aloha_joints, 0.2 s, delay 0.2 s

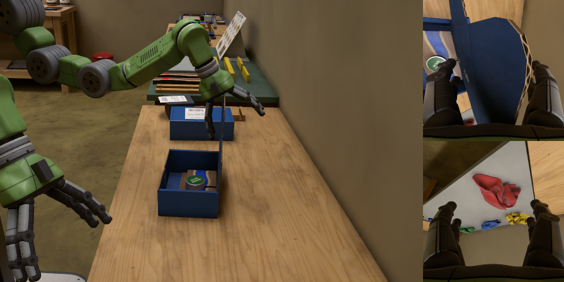R joints 42 -22 69 90 140 133 29, 442 -466 194, 48 -22 -85, 42 91 0, 126, tips 18 -74 147, 18 74 147, -18 74 147, -18 -74 147. L joints -18 34 37 53 132 116 -24, 722 30 219, 50 0 -86, 86 0 50, 126, tips 18 74 147, 18 -74 146, -18 -74 146, -18 74 147. Torso joints 671. Base. Camera 670 -940 603, -1 91 -42, 100 3 4
[-0.315, 0.599, 0.641, 0.922, 2.306, 2.027, -0.411, 1.00, 0.018, 0.074, 0.147, 0.018, -0.074, 0.146, -0.018, -0.074, 0.146, -0.018, 0.074, 0.147, 0.725, -0.390, 1.197, 1.578, 2.438, 2.330, 0.509, 1.00, 0.018, -0.074, 0.147, 0.018, 0.074, 0.147, -0.018, 0.074, 0.147, -0.018, -0.074, 0.147, 0.671, 0.000, 0.000, 0.000]

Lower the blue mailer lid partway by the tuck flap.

[-0.347, 0.368, 0.698, 1.159, 2.308, 1.915, -0.340, 1.00, 0.018, 0.075, 0.147, 0.018, -0.074, 0.146, -0.018, -0.074, 0.146, -0.018, 0.074, 0.146, 0.725, -0.391, 1.198, 1.578, 2.438, 2.330, 0.509, 1.00, 0.019, -0.074, 0.147, 0.018, 0.073, 0.147, -0.018, 0.073, 0.147, -0.018, -0.073, 0.147, 0.671, 0.000, 0.000, 0.000]
